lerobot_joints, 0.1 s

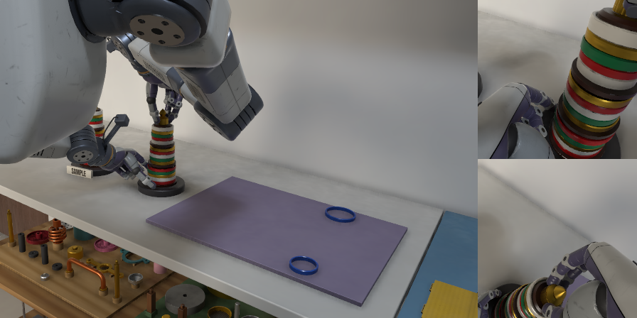R joints 55 8 -56 81 12 -102 76, 638 -47 193, 1 1 -100, 87 -50 0, 20, tips 15 30 124, 24 65 125, 6 65 125, -10 43 56, -22 42 50. L joints 36 19 -63 75 4 -30 102, 629 -20 27, 21 -68 -70, -96 -27 -2, 53, tips 22 -1 125, 19 -94 126, 6 -44 73, -10 -40 65, -21 -40 59. Torso joints 802. Base. Camera -427 -375 468, 94 11 -32, 14 -99 7
{"right_j1.pos": 55.5, "right_j2.pos": 8.0, "right_j3.pos": -55.8, "right_j4.pos": 81.4, "right_j5.pos": 11.9, "right_j6.pos": -101.6, "right_j7.pos": 76.3, "right_grip.pos": 20, "right_thumb_x.pos": 14.9, "right_thumb_y.pos": 30.2, "right_thumb_z.pos": 124.0, "right_index_x.pos": 24.0, "right_index_y.pos": 64.8, "right_index_z.pos": 125.3, "right_middle_x.pos": 5.8, "right_middle_y.pos": 64.7, "right_middle_z.pos": 125.4, "right_ring_x.pos": -9.9, "right_ring_y.pos": 43.1, "right_ring_z.pos": 56.0, "right_little_x.pos": -21.8, "right_little_y.pos": 41.9, "right_little_z.pos": 50.4, "left_j1.pos": 35.7, "left_j2.pos": 18.8, "left_j3.pos": -63.3, "left_j4.pos": 74.7, "left_j5.pos": 4.4, "left_j6.pos": -30.2, "left_j7.pos": 102.5, "left_grip.pos": 55, "left_thumb_x.pos": 22.0, "left_thumb_y.pos": -1.2, "left_thumb_z.pos": 124.7, "left_index_x.pos": 18.6, "left_index_y.pos": -93.9, "left_index_z.pos": 126.1, "left_middle_x.pos": 6.1, "left_middle_y.pos": -43.7, "left_middle_z.pos": 72.5, "left_ring_x.pos": -10.0, "left_ring_y.pos": -40.0, "left_ring_z.pos": 65.1, "left_little_x.pos": -21.3, "left_little_y.pos": -39.6, "left_little_z.pos": 58.5, "t1.pos": 801.7, "forward.pos": 0.0, "left.pos": 0.0, "turn_left.pos": 0.0}

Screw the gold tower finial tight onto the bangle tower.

{"right_j1.pos": 55.9, "right_j2.pos": 7.6, "right_j3.pos": -55.9, "right_j4.pos": 80.2, "right_j5.pos": 12.1, "right_j6.pos": -101.6, "right_j7.pos": 75.9, "right_grip.pos": 5, "right_thumb_x.pos": 17.0, "right_thumb_y.pos": 38.2, "right_thumb_z.pos": 122.0, "right_index_x.pos": 23.0, "right_index_y.pos": 60.8, "right_index_z.pos": 124.4, "right_middle_x.pos": 5.8, "right_middle_y.pos": 57.7, "right_middle_z.pos": 123.4, "right_ring_x.pos": -10.1, "right_ring_y.pos": 42.5, "right_ring_z.pos": 55.9, "right_little_x.pos": -21.5, "right_little_y.pos": 41.9, "right_little_z.pos": 50.3, "left_j1.pos": 35.8, "left_j2.pos": 18.2, "left_j3.pos": -64.0, "left_j4.pos": 72.7, "left_j5.pos": 5.1, "left_j6.pos": -30.0, "left_j7.pos": 102.1, "left_grip.pos": 54, "left_thumb_x.pos": 14.7, "left_thumb_y.pos": -1.2, "left_thumb_z.pos": 124.7, "left_index_x.pos": 14.7, "left_index_y.pos": -94.0, "left_index_z.pos": 125.8, "left_middle_x.pos": 6.1, "left_middle_y.pos": -43.7, "left_middle_z.pos": 72.4, "left_ring_x.pos": -10.0, "left_ring_y.pos": -40.0, "left_ring_z.pos": 64.9, "left_little_x.pos": -21.1, "left_little_y.pos": -39.7, "left_little_z.pos": 58.5, "t1.pos": 801.1, "forward.pos": 0.1, "left.pos": 0.1, "turn_left.pos": 0.0}
